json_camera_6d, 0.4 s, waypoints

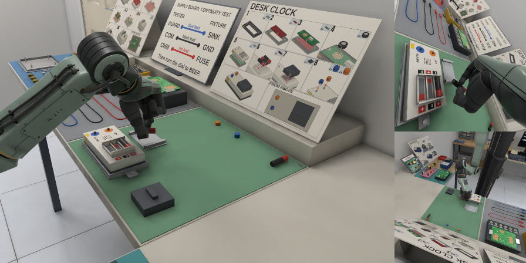R -113 0 817, 24 83 51, 9 -54 84, 2, tips 22 39 128, 25 67 131, 8 54 76, -14 51 67. Base. Camera 439, 0 -89 -45
{"arm": {"position": [-0.113, 0.000, 0.817], "rotation": [-0.965, 0.156, 0.209, 0.094, -0.540, 0.836], "gripper": 0.002, "thumb": [0.022, 0.039, 0.128], "index": [0.025, 0.067, 0.131], "middle": [0.008, 0.054, 0.076], "ring": [-0.014, 0.051, 0.067]}, "base": [0.000, 0.000, 0.000]}

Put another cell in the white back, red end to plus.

{"arm": {"position": [-0.151, 0.011, 0.797], "rotation": [-0.826, -0.023, 0.563, 0.511, -0.449, 0.733], "gripper": 0.000, "thumb": [0.023, 0.047, 0.125], "index": [0.026, 0.061, 0.127], "middle": [0.008, 0.054, 0.076], "ring": [-0.013, 0.051, 0.068]}, "base": [0.000, 0.000, 0.000]}
